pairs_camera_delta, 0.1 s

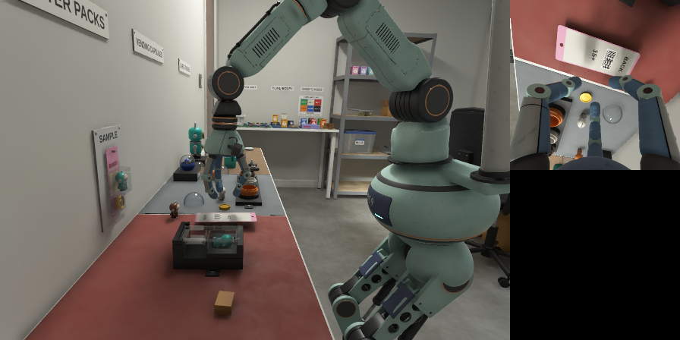R -77 49 717, -4 97 23, -99 -7 11, 46, tips 0 -31 147, 27 16 147, -27 15 147. Base. Camera 295, 3 -97 -24

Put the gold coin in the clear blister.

position x=-4 y=-3 z=+43 rotation rx=+0.8 ry=-12.0 rz=-3.3 grip=+1 thumb thumb_x=+0 thumb_y=+1 thumb_z=+0 index index_x=+0 index_y=+0 index_z=+0 middle middle_x=+0 middle_y=+0 middle_z=+0
